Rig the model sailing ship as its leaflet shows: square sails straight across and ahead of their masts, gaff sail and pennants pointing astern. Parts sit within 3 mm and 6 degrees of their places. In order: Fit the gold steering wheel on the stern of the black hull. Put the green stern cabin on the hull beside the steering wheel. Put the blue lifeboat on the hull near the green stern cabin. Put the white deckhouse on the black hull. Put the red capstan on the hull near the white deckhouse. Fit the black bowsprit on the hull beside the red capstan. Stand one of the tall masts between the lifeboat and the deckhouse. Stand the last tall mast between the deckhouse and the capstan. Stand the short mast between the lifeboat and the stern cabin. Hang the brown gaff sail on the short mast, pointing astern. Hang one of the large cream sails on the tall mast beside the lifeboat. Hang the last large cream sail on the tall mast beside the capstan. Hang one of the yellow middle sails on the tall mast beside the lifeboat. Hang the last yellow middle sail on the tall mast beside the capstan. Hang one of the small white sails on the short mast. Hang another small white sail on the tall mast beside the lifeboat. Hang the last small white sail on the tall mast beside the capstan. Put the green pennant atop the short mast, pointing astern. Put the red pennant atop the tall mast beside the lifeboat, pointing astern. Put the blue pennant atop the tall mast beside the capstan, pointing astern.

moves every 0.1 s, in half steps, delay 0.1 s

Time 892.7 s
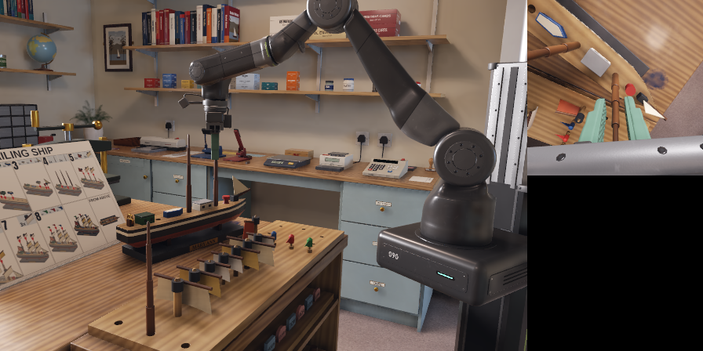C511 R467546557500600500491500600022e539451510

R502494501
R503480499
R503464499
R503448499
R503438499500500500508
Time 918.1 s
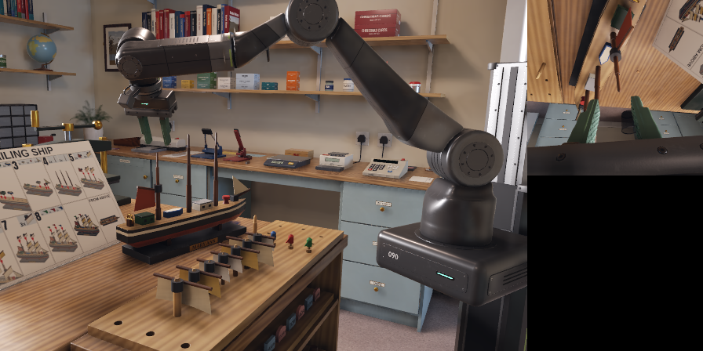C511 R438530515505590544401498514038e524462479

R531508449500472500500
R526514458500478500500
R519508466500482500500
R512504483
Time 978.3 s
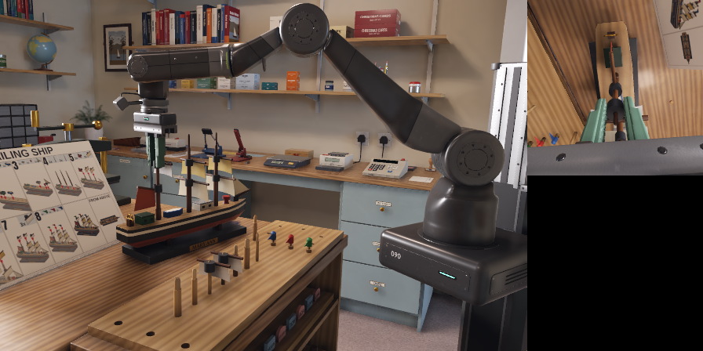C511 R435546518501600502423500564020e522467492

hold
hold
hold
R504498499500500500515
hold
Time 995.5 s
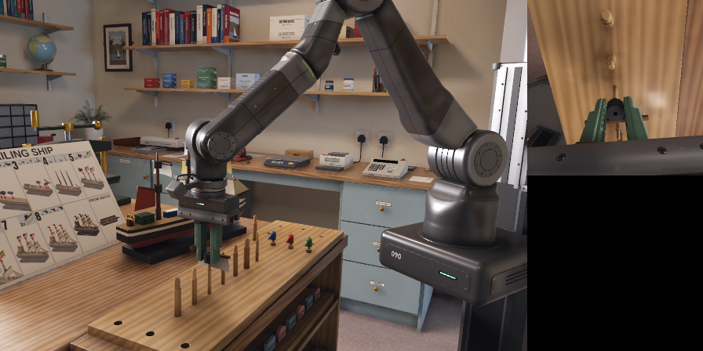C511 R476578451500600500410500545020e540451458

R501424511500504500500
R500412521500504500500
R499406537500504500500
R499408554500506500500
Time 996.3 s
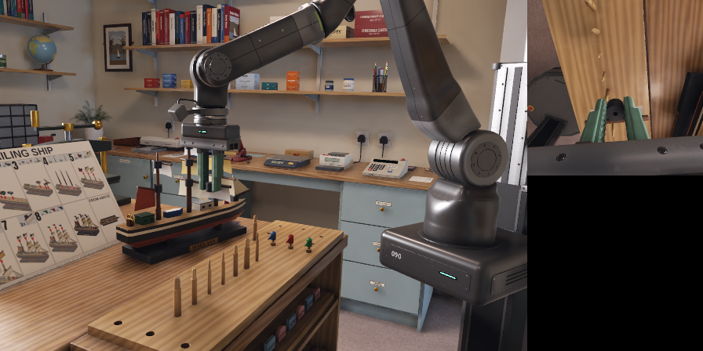C511 R475546467500600500413500550020e553438470

R494454598502504501500
R493456600500506500500
R493456600500506500500
R493458600502506501500
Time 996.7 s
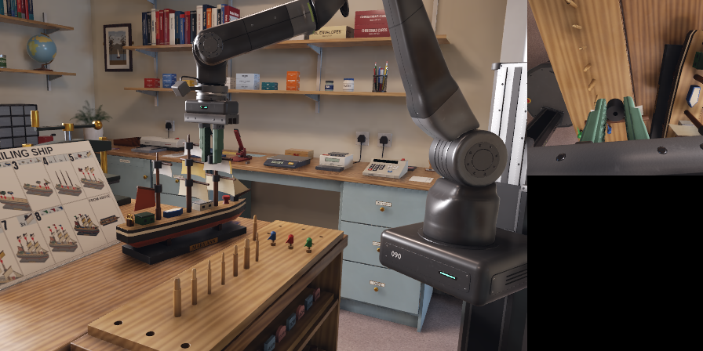C511 R473536488500600500415500553020e556436479

R493458600502506501500
R496456599502506499500
R496456599501506498500
R493458600500506500500
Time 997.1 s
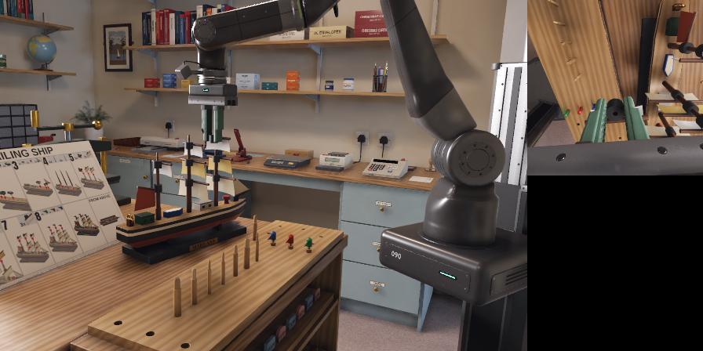C511 R471527510501600501418500557020e555436487

R493458600502506501500
R494458598502506501500
R493462600
R495472603502504501500
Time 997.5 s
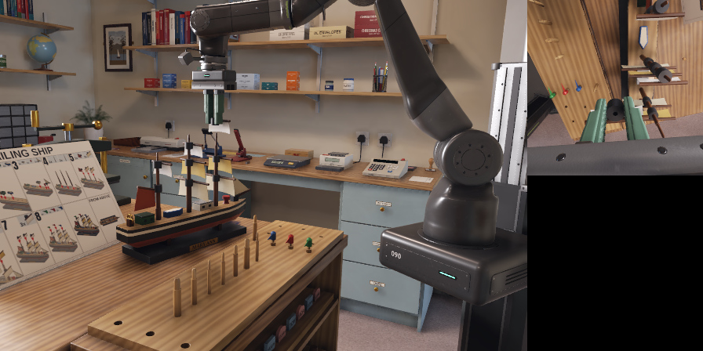C511 R469518532501600501420500560020e552439496

R495490594502506501500
R495506580
R498526556500504500500
R499538533
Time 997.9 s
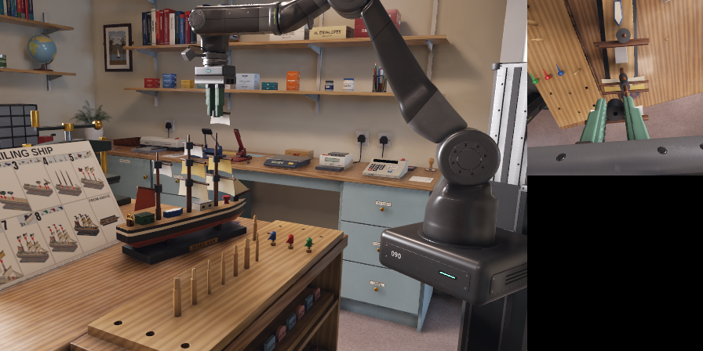C511 R468516552501600501422500563020e547444506

R500536515502502501500
R501526502
R502512499
R502504499
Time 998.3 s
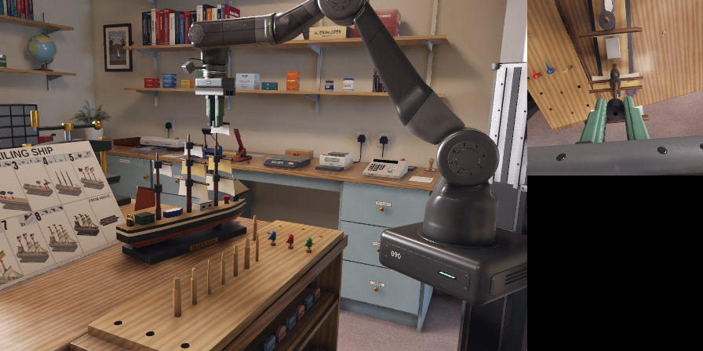C511 R467523557501600501423500564020e545447508

hold
hold
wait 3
R503496497
hold
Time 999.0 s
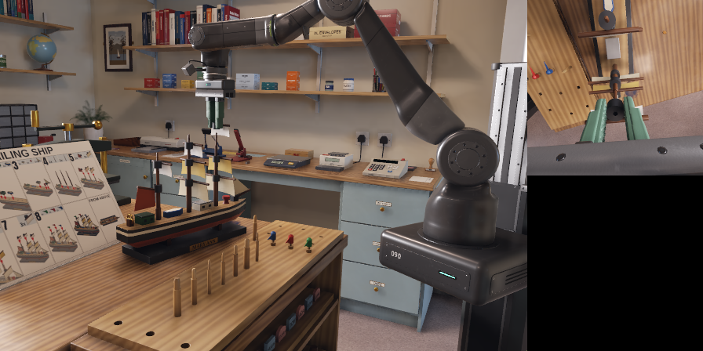C511 R467524557501600501423500564020e544447508

hold
hold
R504504501
R503510503
R504514501
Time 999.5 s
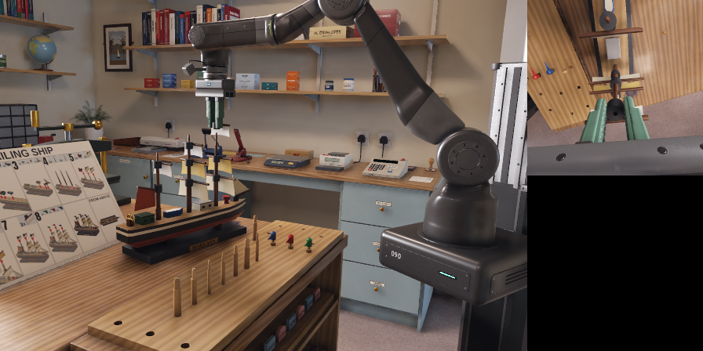C511 R467524556501600501423500564020e545447508

R504516499
R502520499
R501522498
R502528499
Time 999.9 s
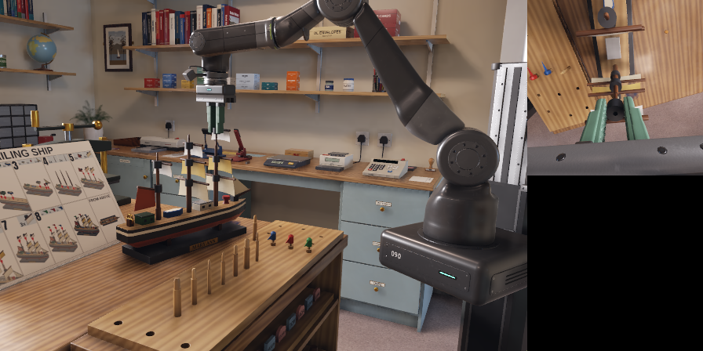C511 R467528557501600501423500564020e544448509

R502530499
R502524499
R502514499
R502510499
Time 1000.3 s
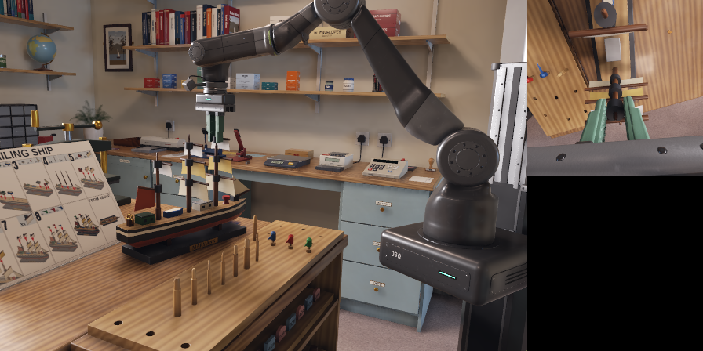C511 R467534557501600501423500564020e543449509

R502508499
R502504499
hold
hold
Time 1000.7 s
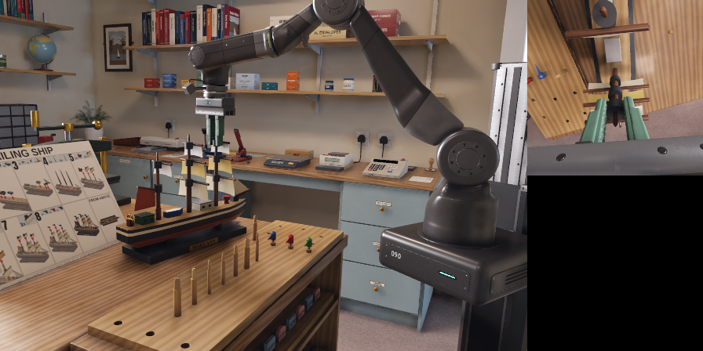C511 R467536557501600501423500564020e542449509

hold
R502498499500500500515
hold
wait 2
R502494499
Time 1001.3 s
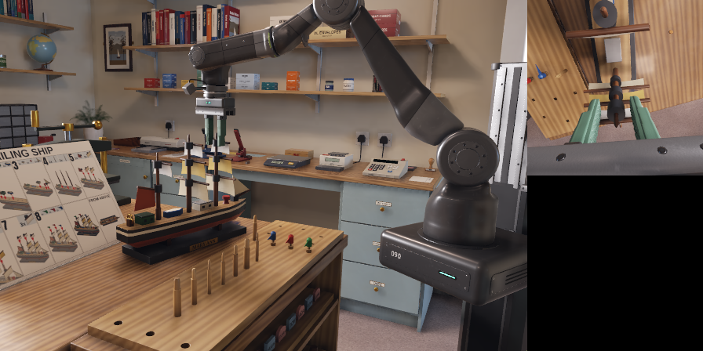C511 R467536557501600501423500564035e542449509

R502480499
R502464499500500500495
R502446499
R507438496
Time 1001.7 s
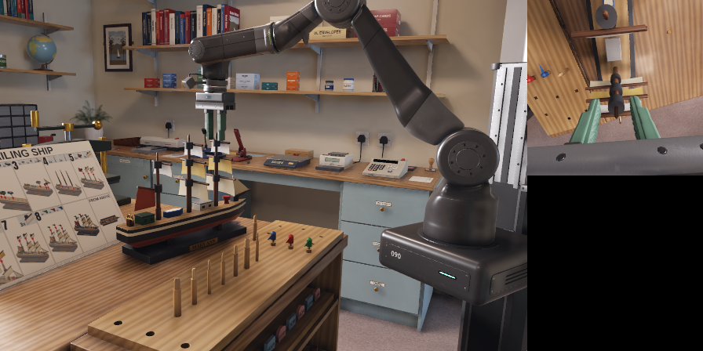C511 R467529556501600501423500564035e544448509

R535450481497498503500
R563470462494496505500
R586498450492494506500
R591522446492492506500
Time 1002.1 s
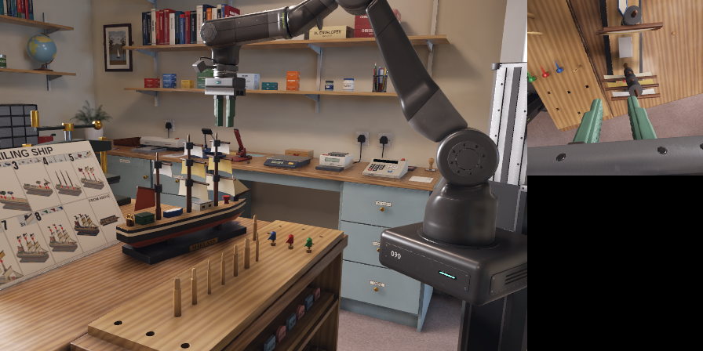C511 R476522551499600499422500563030e551441506

R591534446492492506500
R591536446493494504500
R591536446493494504500
R591536446492494506500
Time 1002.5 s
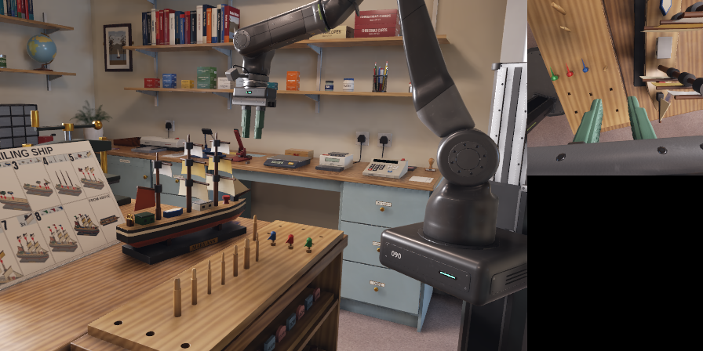C511 R495530540495600493419500559030e567431500

R591538446492492506500
R591538448493492504500
R588544449493494504500
R584552450491494503500
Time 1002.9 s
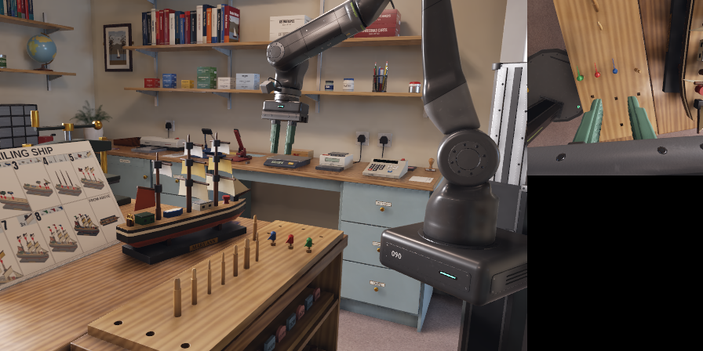C511 R514538528491599487416499554030e581426495

R571568456491492503500
R556582465493492504500
R541596473493494504500
R532600478493494504500
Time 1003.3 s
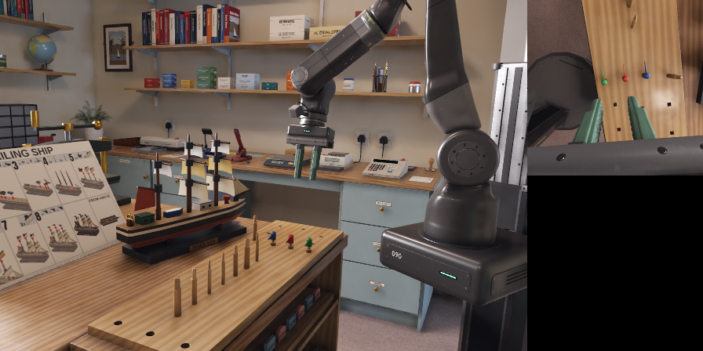C511 R528554520489597480413500550030e583425494

R521598485493494504500
R513588491493494504500
R508574494495496503500
R506560495496496501500
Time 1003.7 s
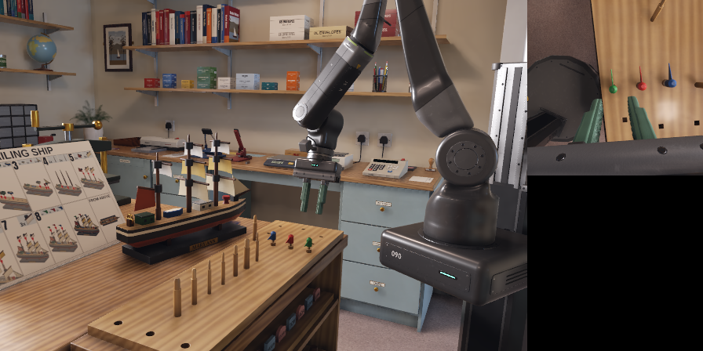C511 R532575517487596474411500546030e568432503

R503542497498498501500
R501528498
R501514498499498502500
hold
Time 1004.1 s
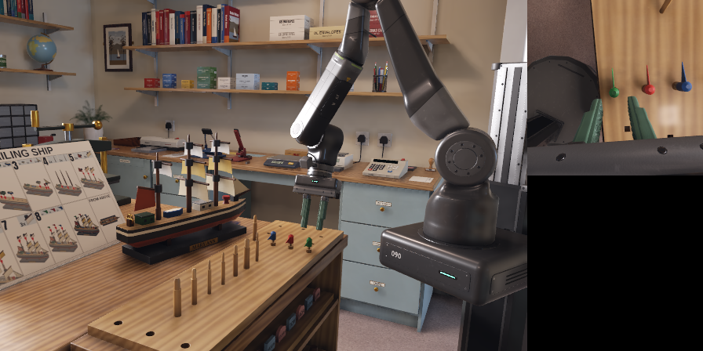C511 R533583517487595473410500545030e558438509

R502498499
hold
R501502498
R498516493
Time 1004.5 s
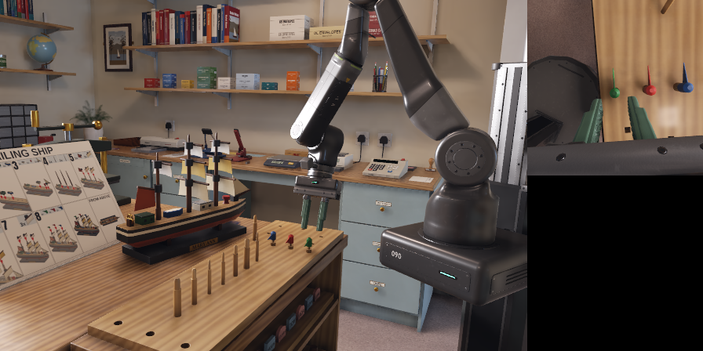C511 R533583517486595472410500544030e558438509

R496528486
R496534484
R497530489
R498520493
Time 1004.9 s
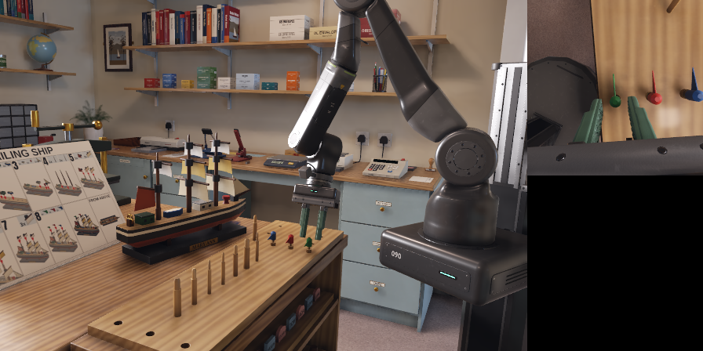C511 R532589514487595472410500544030e552442511

R499510496
hold
hold
R501498498500500500478
hold
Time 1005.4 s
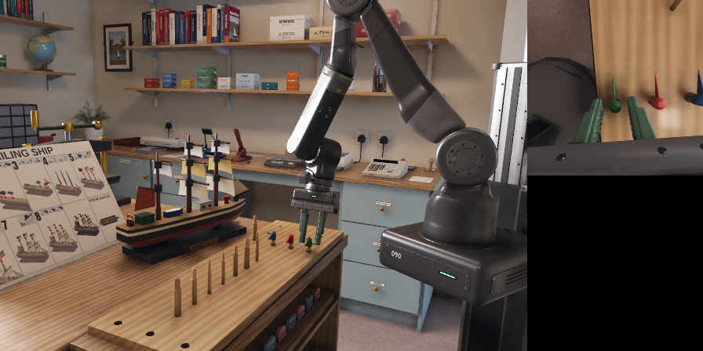C511 R531592514486595472410500544030e549444511

hold
hold
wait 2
R502500501500500500494
hold
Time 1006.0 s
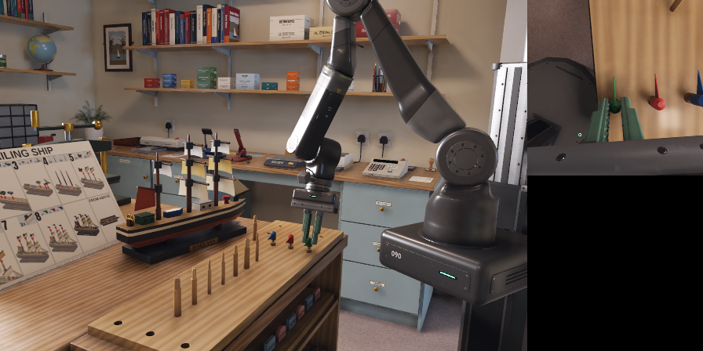C511 R531591514487595472410500544013e549444511

hold
R502488499
R502478499
R502472499
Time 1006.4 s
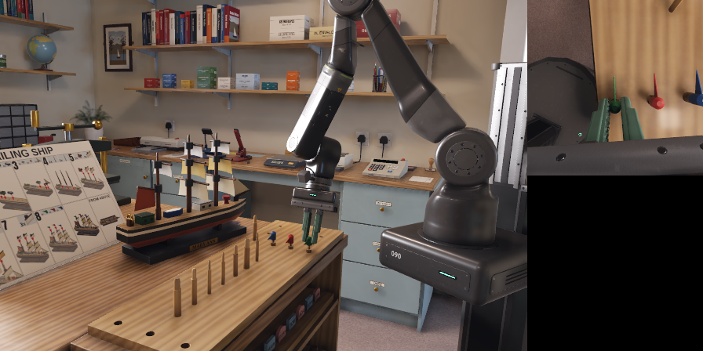C511 R531590514486595472410500544013e550444511

R498470499
R490460499500502500500
R477450499
R456444500499504502500
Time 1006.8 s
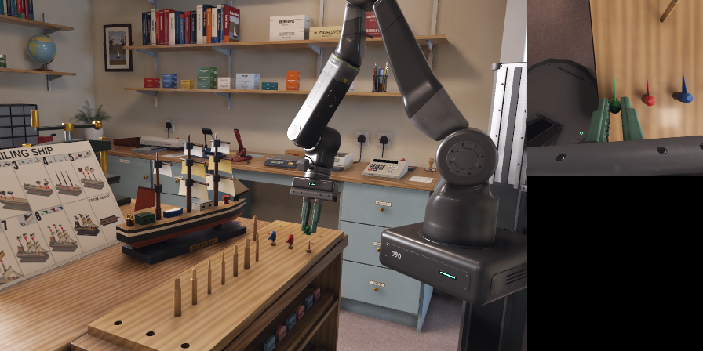C511 R530583514486595472411500545013e556439508

R437440502499504502500
R422440502500504500500
R414440502500506500500
R410442502498506501500
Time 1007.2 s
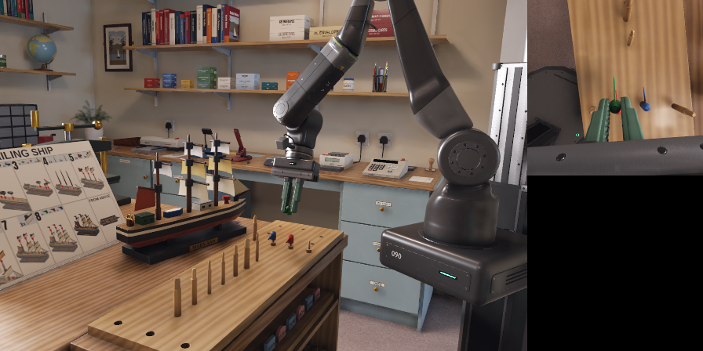C511 R516570515485595473412500547013e562434502

R407444504498504501500
R407446504499504502500
R408446502499504502500
R408446502499506502500
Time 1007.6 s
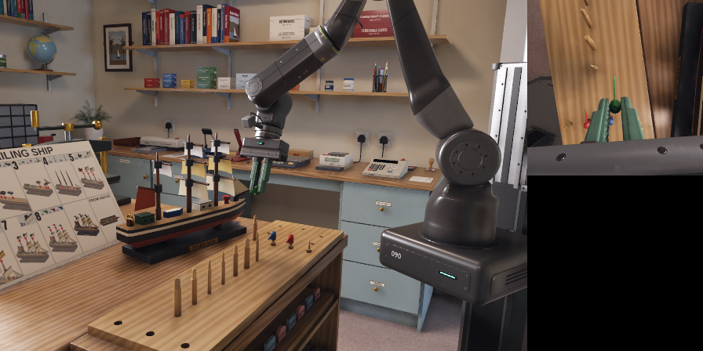C511 R495558516484595472414500550013e561434499

R408446502499506502500
R409446504499504502500
R407446504499504502500
R407444504499506502500
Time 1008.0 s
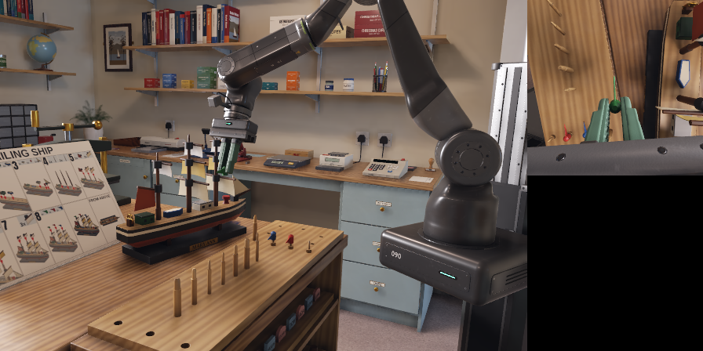C511 R475547517483595473415500553013e555437498

R410446502499506502500
R410446502499504502500
R408450502498504501500
R413458504498504501500
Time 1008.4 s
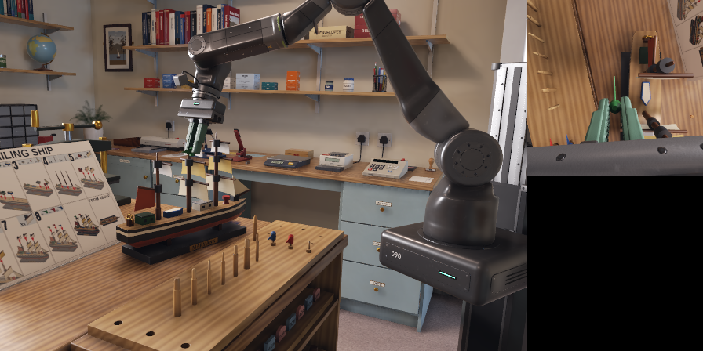C511 R455535517481594473417500556013e547443498

R422468504499504502500
R437482502499504502500
R449498502499504502500
R471510500
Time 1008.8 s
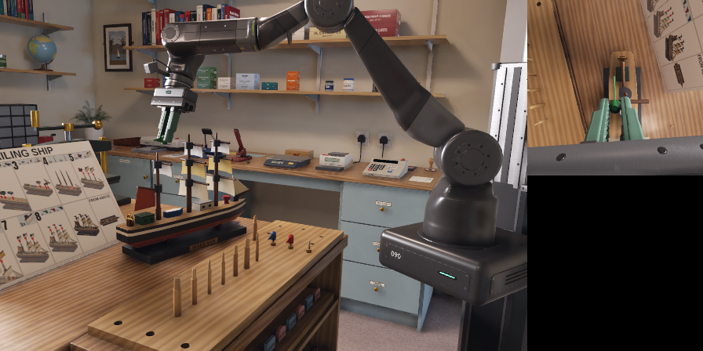C511 R439530518480594473419500559013e536452500

R490516499
R501510498
hold
R504498501
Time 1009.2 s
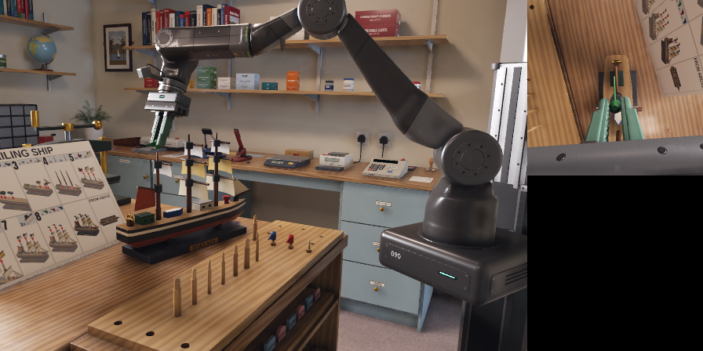C511 R436533518480594473420500559013e532456500

hold
hold
R502498499
R502502499
R502506499502502501500
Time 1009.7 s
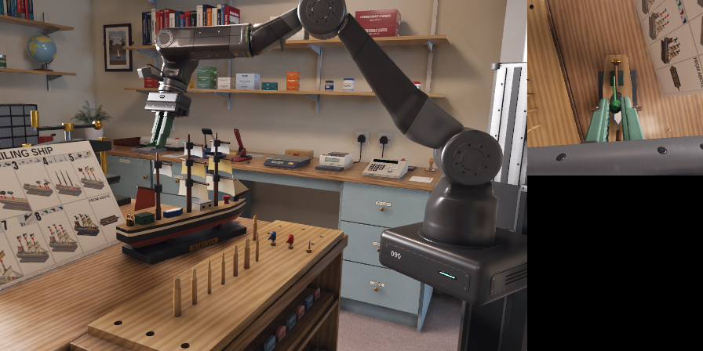C511 R436533518480594473420500559013e532456500

R502510499502504501500
R502512499
R504514499
R504514501
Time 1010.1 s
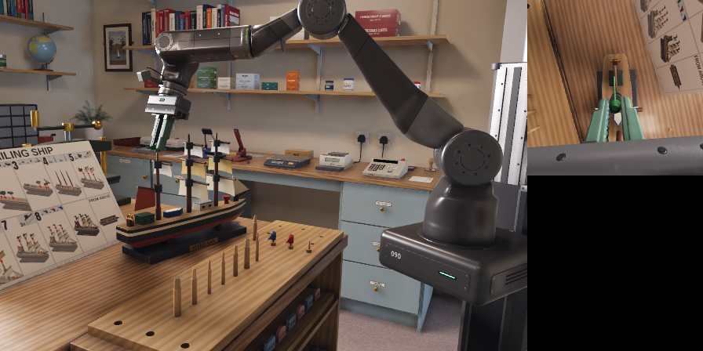C511 R436535518479594474421499561013e532456500

R502512501
R502510499
R502506499
hold
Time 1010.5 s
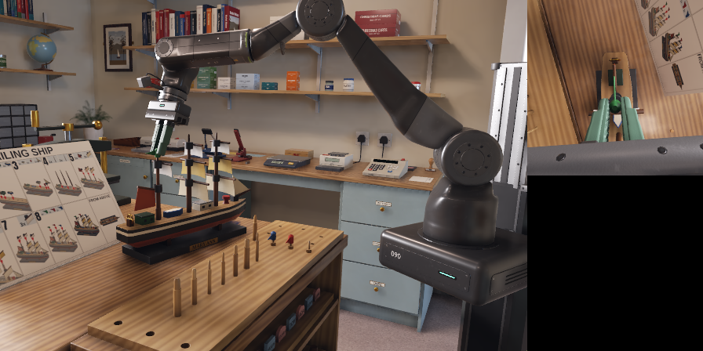C511 R436538518479594474421499561013e531457500

hold
R502498499
R502498499500500500515
hold
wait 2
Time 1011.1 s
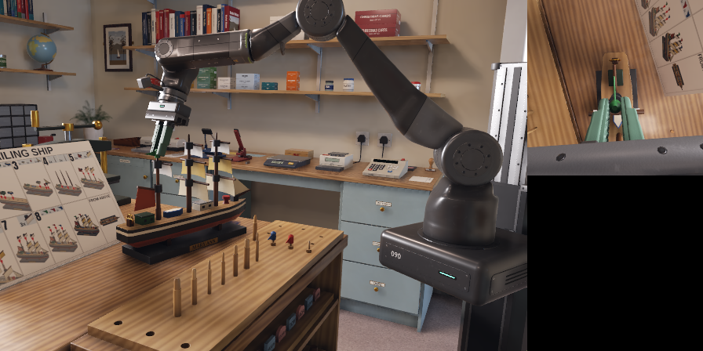C511 R436539518479594474421499561014e531457500

hold
hold
R504494499
R504480499
R504464499
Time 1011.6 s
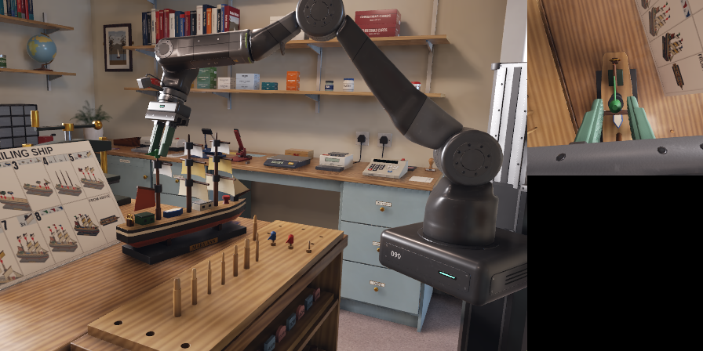C511 R436538518479594474421499561028e532456500

R511450499502500501503
R525448499502498499500
R558474501506496495500
R589508501506494493500
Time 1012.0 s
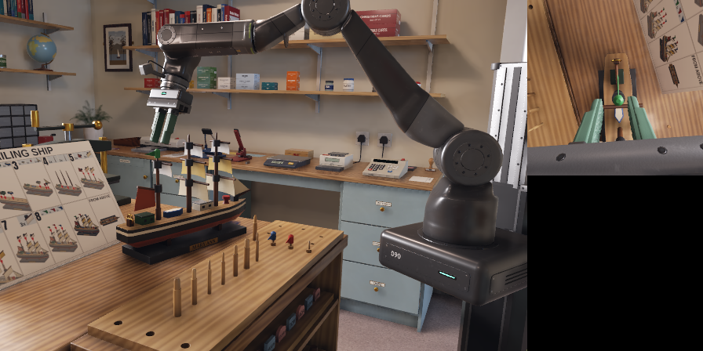C511 R438530518479595475420499560031e535453499

R604532500508494494500
R604544500508494494500
R602550501508494494500
R602552501508494494500
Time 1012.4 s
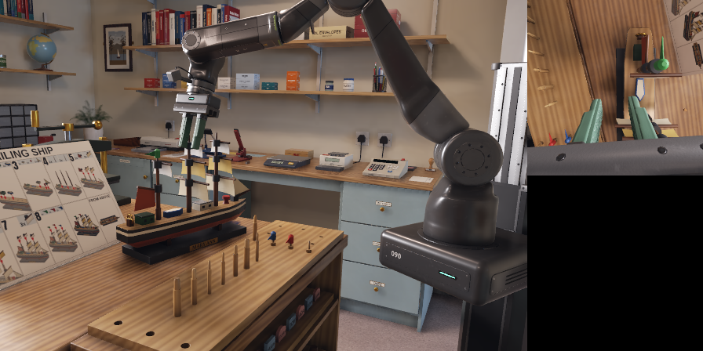C511 R458535518484596479418499557031e547443497

R604552502511494493500
R604552502511494493500
R602552499508494494500
R602552501508494494500
